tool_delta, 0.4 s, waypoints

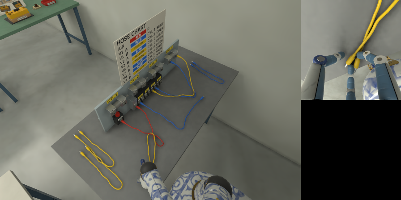R -7 1023 220, 0 100 0, 99 0 -14, 36, tips 0 -26 146, 22 13 146, -23 13 146. Base. Camera 1042, 0 79 61, 100 0 0

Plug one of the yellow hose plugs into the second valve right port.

R500502504500500500501i500500501m501500501 B500500500
